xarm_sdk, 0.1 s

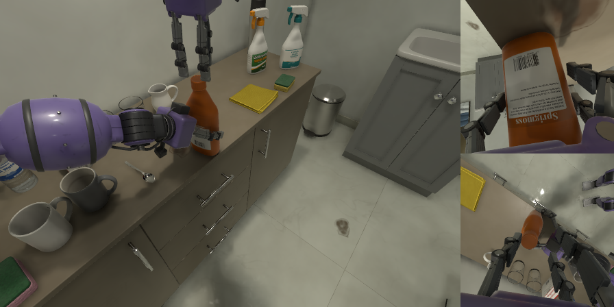R 699 24 1081, 1 0 -100, -91 41 0, 58. L 724 33 869, 64 -52 -56, 64 77 1, 108. Camera 194 -6 1318, 68 -5 -73, -7 -100 0
right.set_servo_cartesian([698.7, 24.4, 1080.5, -179.8, 0.2, -114.0])
right.set_gripper_position(388)
left.set_servo_cartesian([724.4, 33.3, 868.8, 179.4, 55.7, 139.9])
left.set_gripper_position(720)

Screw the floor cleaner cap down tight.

right.set_servo_cartesian([659.6, 10.6, 1092.3, -180.0, 0.0, -114.0])
left.set_servo_cartesian([717.0, 38.4, 875.5, 179.4, 55.6, 140.0])
left.set_gripper_position(850)
